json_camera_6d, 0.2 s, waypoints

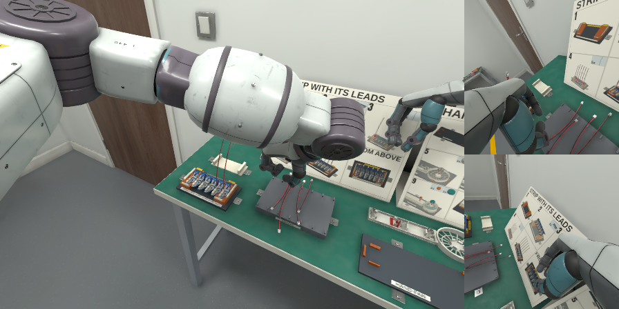R 438 -34 582, -22 88 41, -22 -46 86, 14, tips 21 40 153, 30 75 154, 6 75 154. L 128 64 603, 6 76 65, 69 44 -58, 4, tips 24 -41 133, 27 -75 135, 9 -55 93. Base. Camera 527, 0 -79 -61
{"right": {"position": [0.438, -0.034, 0.582], "rotation": [-0.952, -0.097, -0.290, -0.216, -0.456, 0.863], "gripper": 0.014, "thumb": [0.021, 0.040, 0.153], "index": [0.030, 0.075, 0.154], "middle": [0.006, 0.075, 0.154]}, "left": {"position": [0.128, 0.064, 0.603], "rotation": [0.724, -0.483, 0.492, 0.687, 0.443, -0.576], "gripper": 0.004, "thumb": [0.024, -0.041, 0.133], "index": [0.027, -0.075, 0.135], "middle": [0.009, -0.055, 0.093]}, "base": [0.000, 0.000, 0.000]}

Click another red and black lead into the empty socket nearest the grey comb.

{"right": {"position": [0.439, -0.033, 0.583], "rotation": [-0.952, -0.099, -0.291, -0.217, -0.457, 0.863], "gripper": 0.014, "thumb": [0.022, 0.040, 0.153], "index": [0.030, 0.076, 0.155], "middle": [0.006, 0.075, 0.155]}, "left": {"position": [0.185, 0.078, 0.624], "rotation": [0.592, -0.506, 0.627, 0.806, 0.366, -0.466], "gripper": 0.004, "thumb": [0.024, -0.041, 0.133], "index": [0.027, -0.075, 0.135], "middle": [0.009, -0.055, 0.093]}, "base": [0.000, 0.000, 0.000]}
